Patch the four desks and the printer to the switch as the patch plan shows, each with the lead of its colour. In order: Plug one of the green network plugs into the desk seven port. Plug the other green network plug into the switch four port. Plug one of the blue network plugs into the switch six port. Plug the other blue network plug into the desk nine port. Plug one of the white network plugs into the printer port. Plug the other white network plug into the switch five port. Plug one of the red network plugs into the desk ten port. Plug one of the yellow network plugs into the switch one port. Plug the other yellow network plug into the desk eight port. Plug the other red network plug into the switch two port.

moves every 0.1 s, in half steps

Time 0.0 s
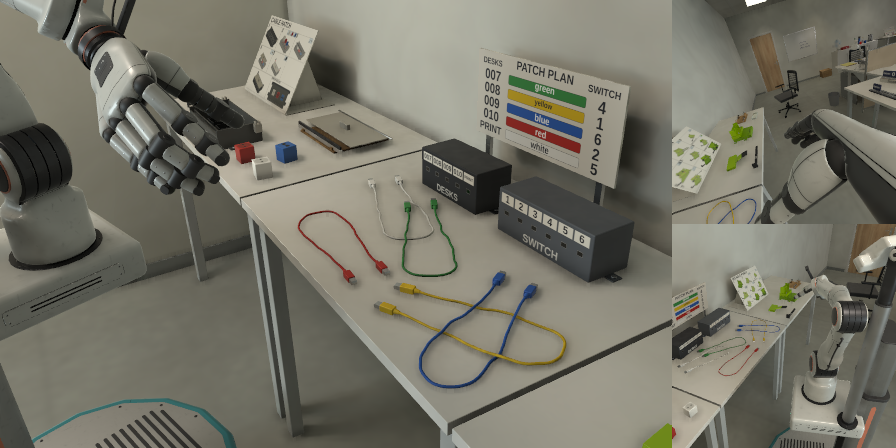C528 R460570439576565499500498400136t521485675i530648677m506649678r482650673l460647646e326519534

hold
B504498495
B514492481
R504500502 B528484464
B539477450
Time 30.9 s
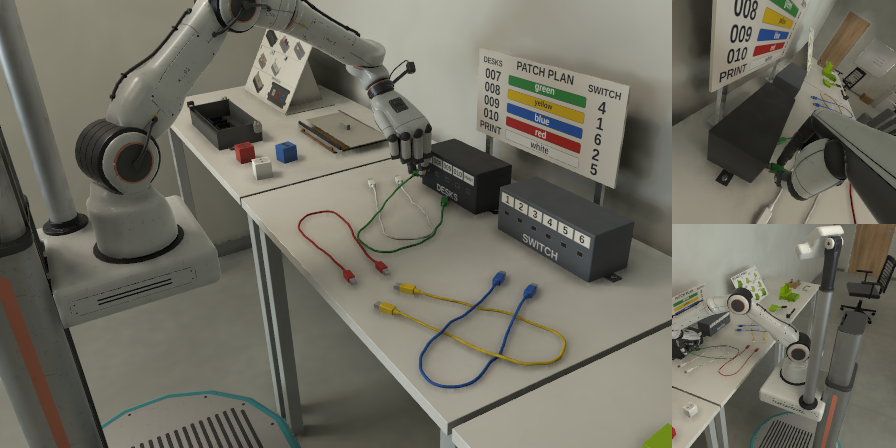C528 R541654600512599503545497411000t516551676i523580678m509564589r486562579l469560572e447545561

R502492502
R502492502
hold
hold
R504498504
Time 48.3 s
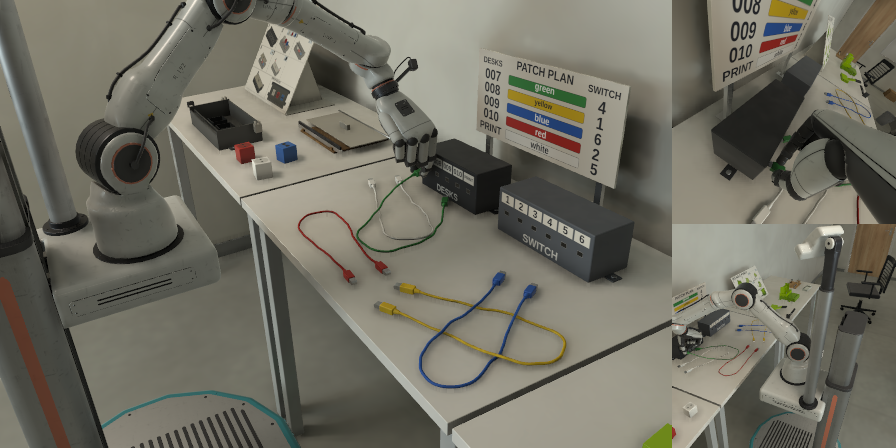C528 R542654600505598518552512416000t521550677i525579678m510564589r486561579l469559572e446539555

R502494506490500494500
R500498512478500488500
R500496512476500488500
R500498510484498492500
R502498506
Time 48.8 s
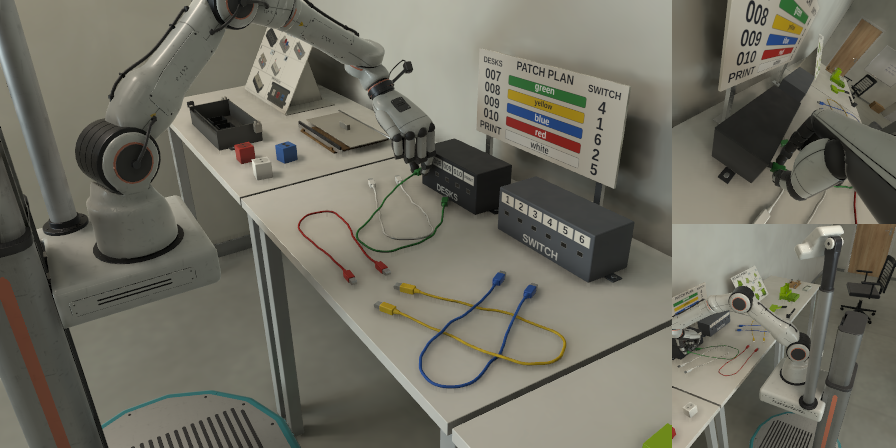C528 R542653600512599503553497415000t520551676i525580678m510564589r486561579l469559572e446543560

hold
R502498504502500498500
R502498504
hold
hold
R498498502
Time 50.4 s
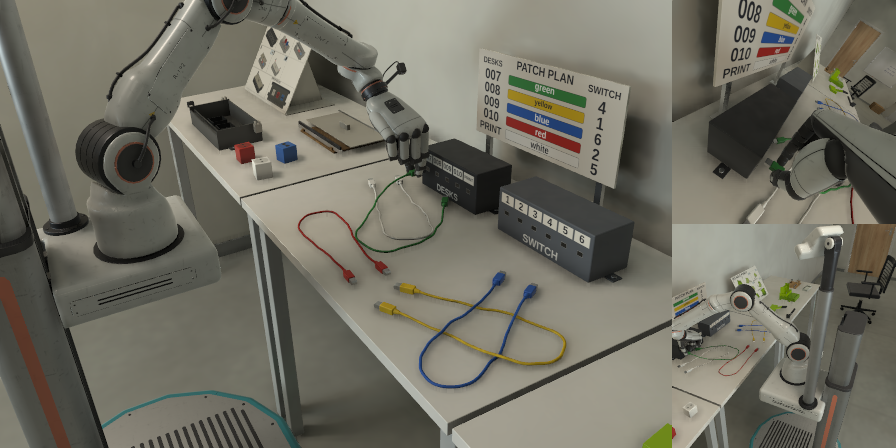C528 R539653599513599504553496415002t524549677i523579678m510564588r485562579l469559572e444541559

hold
R500498498500502502500
R502498500500504502500t500514496m499500501
R504496500498504504500
R504496500498504504500
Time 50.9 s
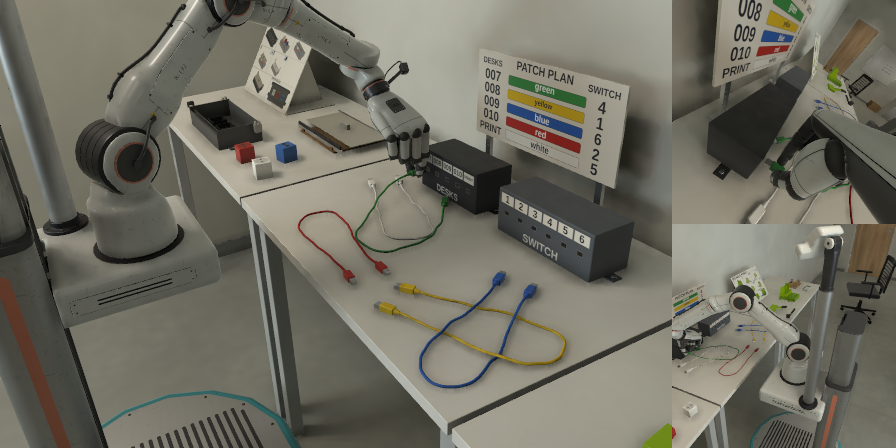C528 R539653599511599502551497414002t523549677i523580678m509564589r485562579l469559572e445542560

R506496502500504502500
R506498502
R506498500
R506498500
R506498502
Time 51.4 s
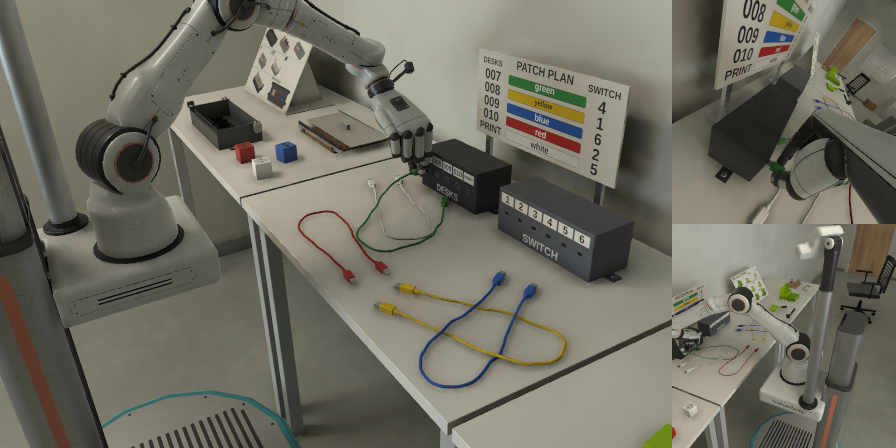C528 R541653600510599502550497413002t522549677i523580678m509564589r485562579l469559572e446544561

R506498502
R506498500
R506498500
R506498502t501513496r500499500
Rt502516495i503483493
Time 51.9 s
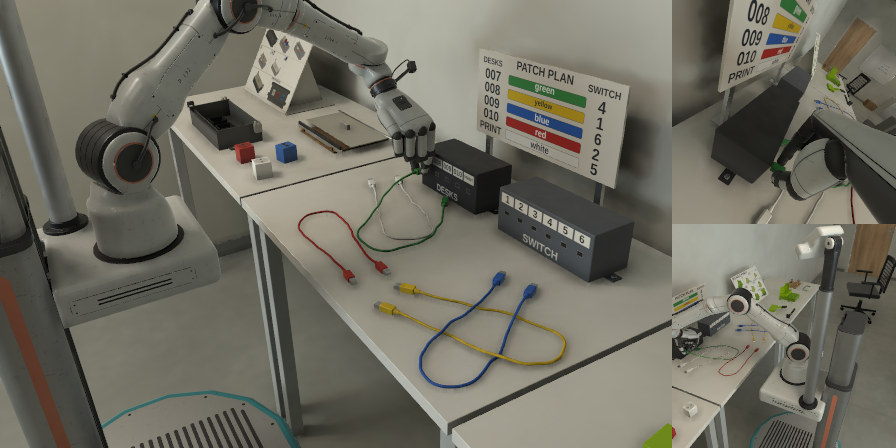C528 R542653601510600502550497413002t521549677i523580678m509564589r485562579l469559572e447546561

Rt503519494i504480492
Rt503522493i504477491
Rt504525491i505474489r500501500
R502498502500504500500t504529490i505470487
R504498504500510500500
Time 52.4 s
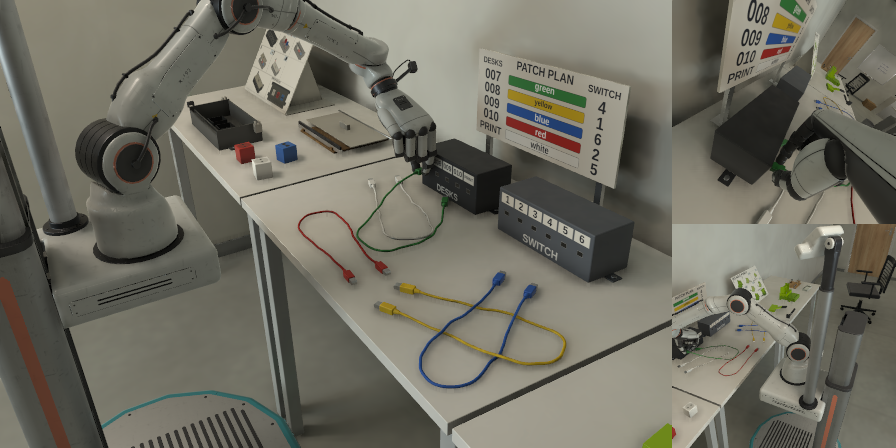C528 R543653601510600502548497412000t521551676i527580678m509564589r486561579l469559572e448546561

R506498508500512500500t503527490
R508500508500514500500t505527490
R510500508502512500500
R510500508502512500500
R512500508500508498500
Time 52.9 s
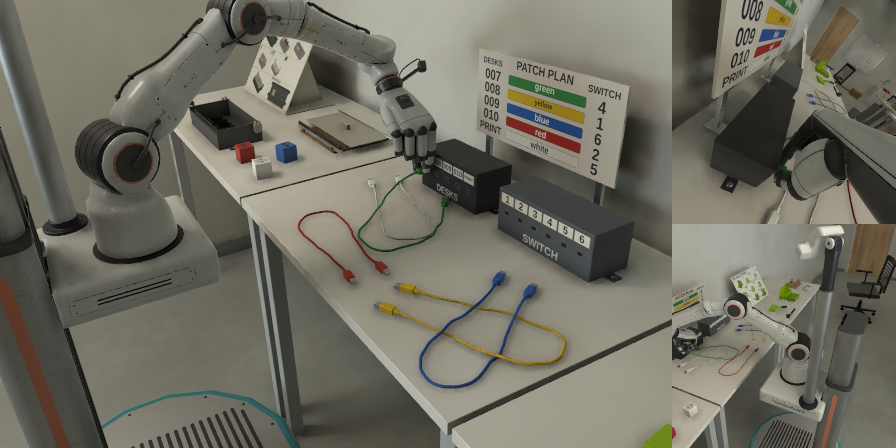C528 R544653602509600500537497407000t517551676i523580678m509564589r486561579l469559572e451552564

R514500510500504498500t509526491i505469486
R514498508
Rt509527490i504471488
hold
hold
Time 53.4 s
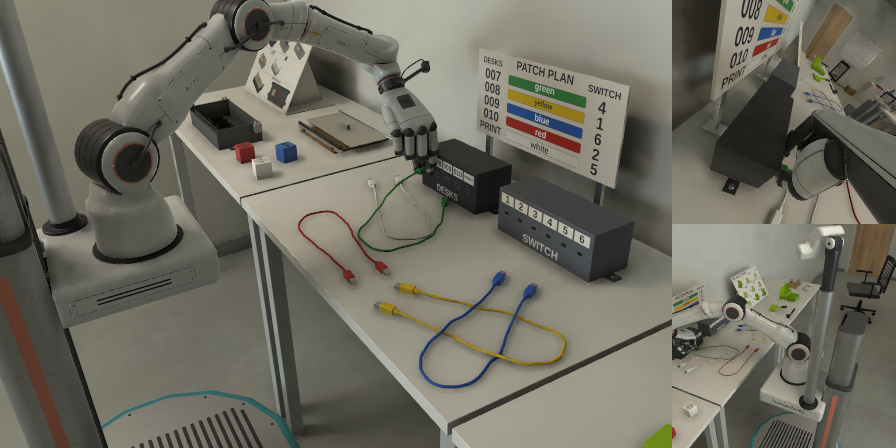C528 R544654602509600499533496406000t517553675i535578678m509564589r486561579l469559572e452555565

hold
Rt506527490i491475488
hold
hold
Rt516526491i506471487
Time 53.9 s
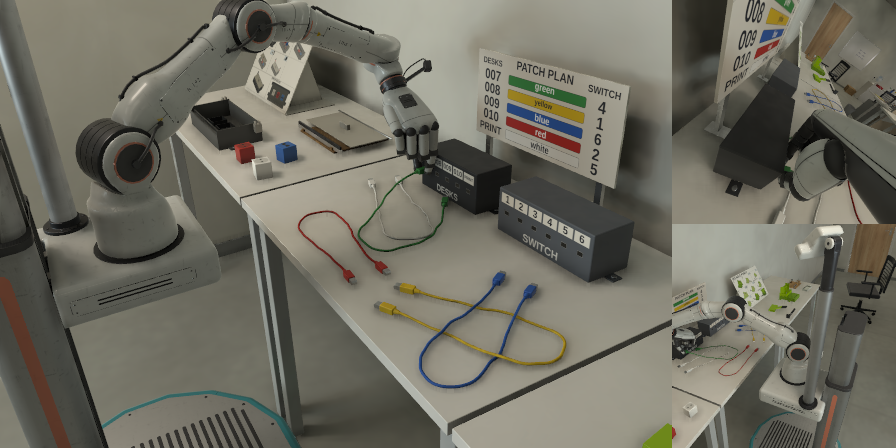C528 R546653603510600500534496406000t509553675i523580678m509564589r486561579l469559572e453556566

R504500502
R508500502502502500500
R508500502502504500500t515526491
R508500502500504498500
R508500502500502498500
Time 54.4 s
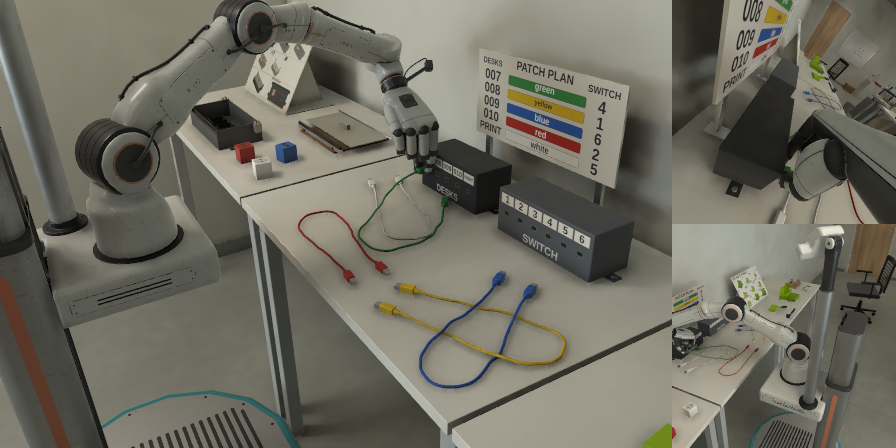C528 R546653603510600500531497405000t509553675i523580678m509564589r486561579l469559572e453557566

hold
R508500502t514526491
hold
hold
R506500500502492498500
R502498498500486498500
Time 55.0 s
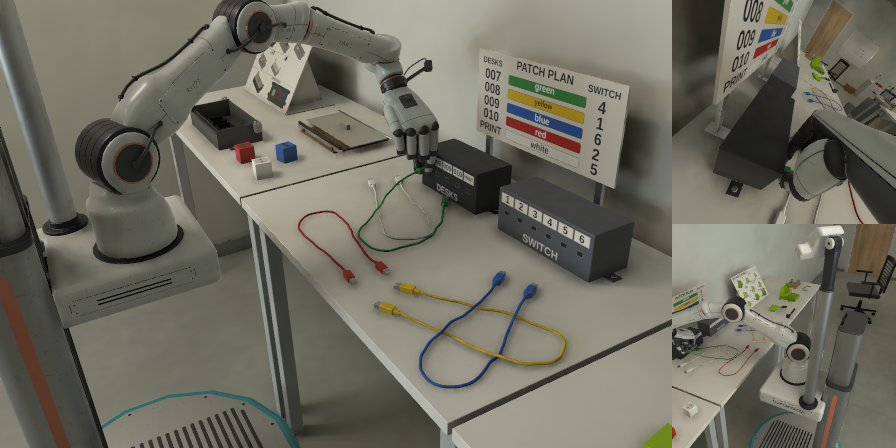C528 R546653603510600500534497406000t509553675i523579678m509564589r486561579l469559572e453556566

R500498498500482500500
R498498496500484500500
R498498496500490500500t512527491i506470487
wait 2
Rt505514496i503485494
Rt500501500i500501500l500500501
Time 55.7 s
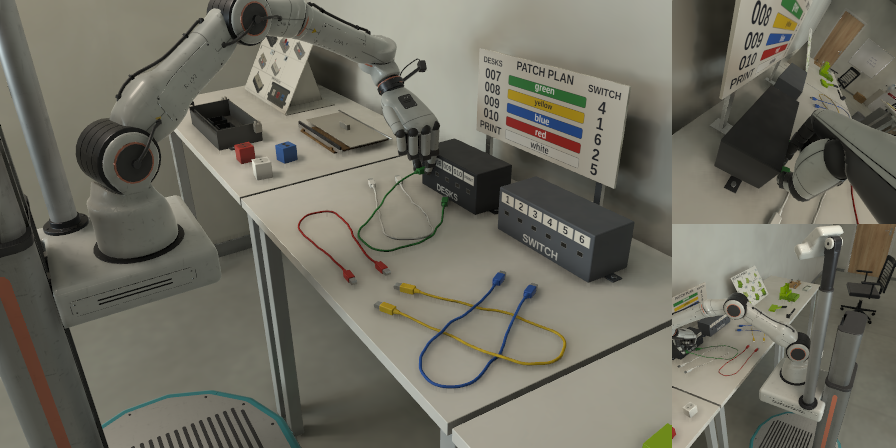C528 R545653603509600501542497409000t511551675i523579678m509564589r486561579l469559572e451552564

Rt500499500l500500501
Rt500499500i499501500l501500500
Rt501498500i500501500l500500499
Rt501498500i500502500
Rt505495500i499507499m500497504r500497504l501497503
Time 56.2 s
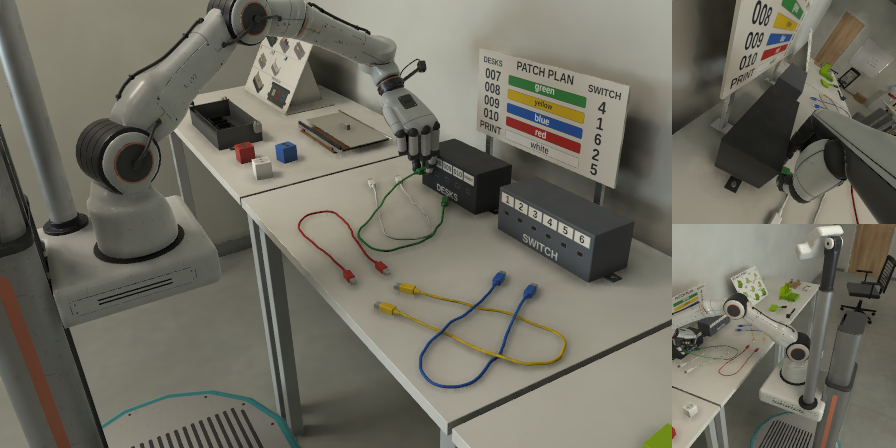C528 R546653602509600500542496409004t511548676i523582678m509564589r486562579l468559572e451552564

Rt508496501i499506500m500499505r500498504l501499504
Rt508498501m500498511r500497509l502498508
Rt506500501m500501507r500499506l501499505
R498498498t503501500m500500504l502497505
Rm500500503r500500503l501498504
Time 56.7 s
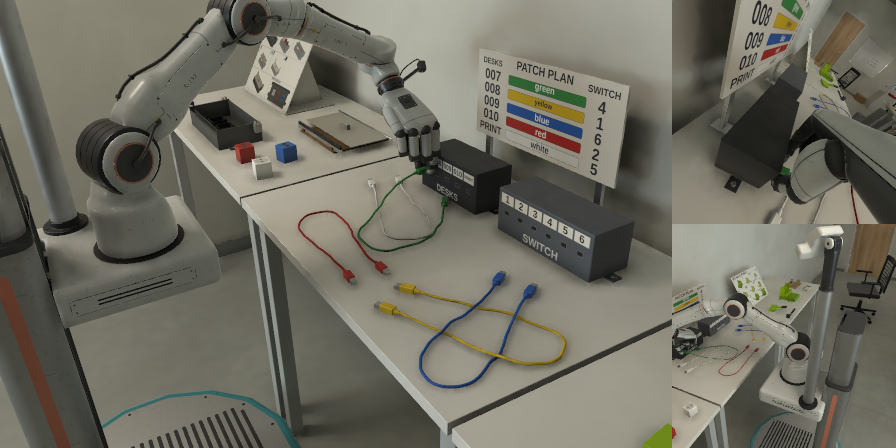C528 R545653602510600500542496409010t520544677i522589678m509562599r486558588l469556580e451552564

R494498496502500498500m500500503r500500503
R486500492504502494500t501500500m500500503r500500503
R480502490506502492500m499500503r500500503l500501502
R480502490506502492500m499500503
R480502490506504492500m499500503r500499502
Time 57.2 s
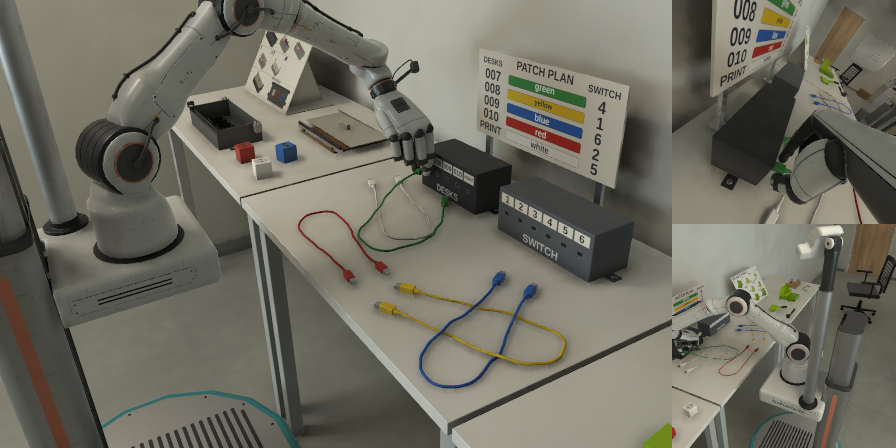C528 R542654601515599504541498409009t521545676i522588678m508562604r486558593l470555584e447546562

R480502492506504492500
R480502492506502492500i500499500
R480502490506502492500i501500500
R484500490506502494500
R492498494
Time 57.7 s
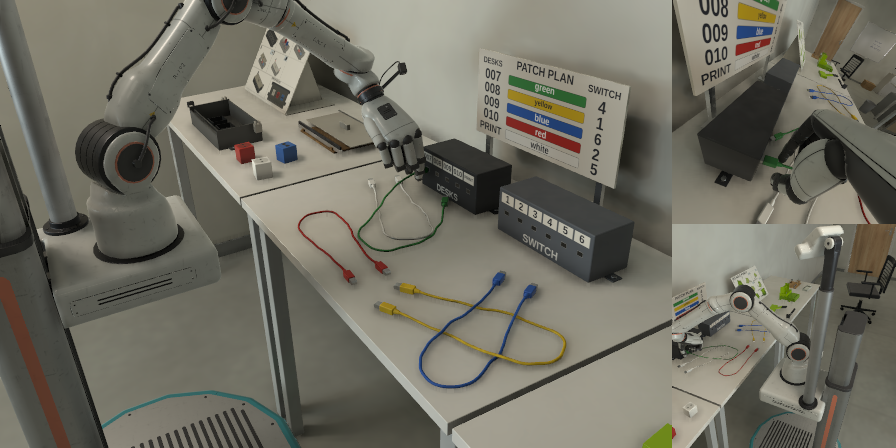C528 R538655600522597509539500408009t521545676i523588678m508562605r486557594l470555584e443540559

Rm499500500
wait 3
Rm499500500
hold
hold
Rt500504500i501495500
